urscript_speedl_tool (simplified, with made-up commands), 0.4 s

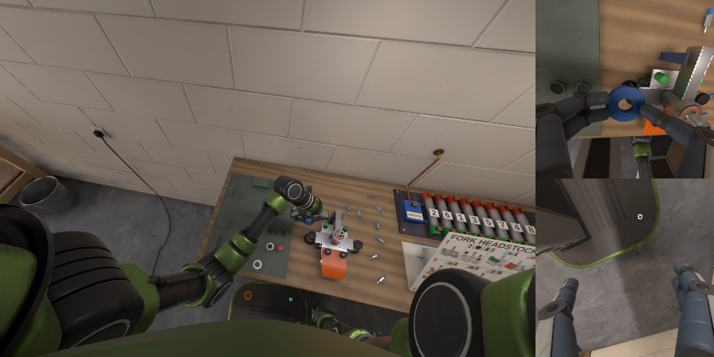R 205 1189 -86, 3 100 8, 37 -9 92, 126, tips 0 -75 146, 12 74 147, -12 74 147. L 161 767 295, 12 99 -3, 97 -13 -20, 36, tips 0 27 129, 12 -26 130, -12 -26 130. Base. Camera 1726, 0 84 54, 100 0 0

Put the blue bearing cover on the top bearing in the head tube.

right: speedl(in_tool([-0.001, 0.000, 0.000, 0.00, 0.00, 0.00]), a=5)
right: rq_move(0)
right: set_thumb([0.000, 0.000, 0.000])
right: set_index([0.000, 0.000, 0.000])
right: set_middle([0.000, 0.000, 0.000])
left: speedl(in_tool([-0.052, 0.198, -0.039, 0.00, 0.00, 0.00]), a=5)
left: rq_move(211)
left: set_thumb([0.000, 0.000, 0.000])
left: set_index([0.000, 0.000, 0.000])
left: set_middle([0.000, 0.000, 0.000])
set_base([0.000, 0.000, 0.000])
